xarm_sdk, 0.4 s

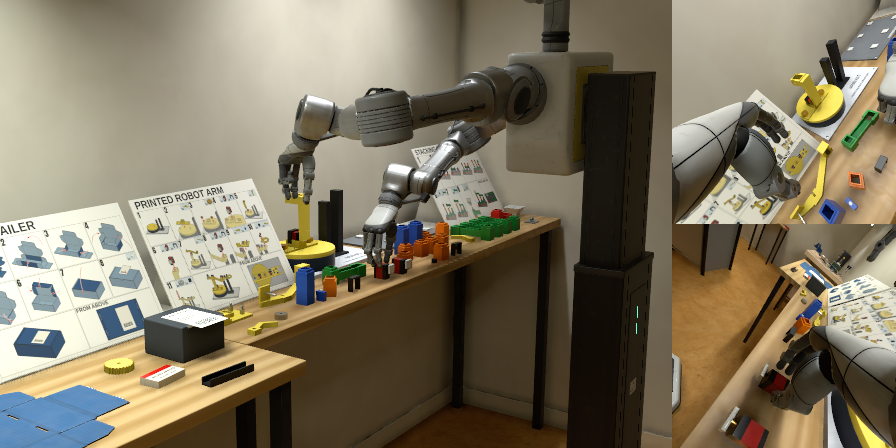R 461 125 49, 0 0 -100, 0 100 0, 33, tips 15 26 134, 26 75 135, 6 76 135, -11 44 71. L 534 385 252, 0 0 -100, -91 42 0, 68, tips 12 -9 134, 26 -93 135, 7 -93 136, -11 -43 71. Base. Camera -759 2057 604, 57 -80 -20, -82 -58 0
right.set_servo_cartesian([461.5, 124.5, 49.3, -179.9, 0.2, 179.8])
right.set_gripper_position(273)
right.move_thumb(14.5, 26.0, 134.1)
right.move_index(25.7, 75.4, 135.4)
right.move_middle(6.4, 75.6, 135.3)
right.move_ring(-10.6, 43.7, 71.0)
left.set_servo_cartesian([533.9, 384.6, 251.9, -180.0, 0.0, -114.7])
left.set_gripper_position(560)
left.move_thumb(11.7, -8.5, 133.6)
left.move_index(25.6, -92.8, 135.5)
left.move_middle(7.2, -93.3, 135.5)
left.move_ring(-10.8, -43.1, 71.1)
base.move(0.0, 0.0, 0.0)

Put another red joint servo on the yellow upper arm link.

right.set_servo_cartesian([460.9, 124.6, 41.0, -180.0, 0.2, 179.8])
right.set_gripper_position(206)
right.move_thumb(15.5, 31.0, 134.1)
right.move_index(25.7, 70.3, 135.5)
right.move_middle(6.4, 70.6, 135.3)
right.move_ring(-10.6, 43.7, 71.1)
left.set_servo_cartesian([533.7, 384.4, 252.0, -180.0, 0.0, -114.7])
left.set_gripper_position(561)
left.move_thumb(12.0, -8.0, 133.7)
left.move_index(25.6, -92.1, 135.5)
left.move_middle(7.2, -93.1, 135.5)
left.move_ring(-10.8, -43.8, 70.7)
